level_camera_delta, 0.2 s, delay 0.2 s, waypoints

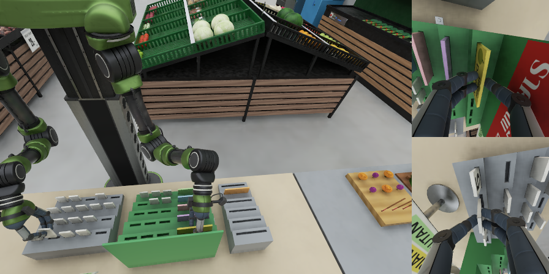R -534 753 232, 27 95 -13, -7 16 98, 2, tips 0 -10 145, 12 9 147, -12 9 147. L 1 683 231, -13 94 -30, 15 -28 -95, 9, tips 0 14 146, 12 -12 147, -12 -12 146. Base. Camera 1730, 4 72 69, 100 -5 0

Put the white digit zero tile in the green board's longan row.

R552465544501499499499t500508497i500493497m500494497 L522474534500500500523t500514500i500485500m500486500 B500499500
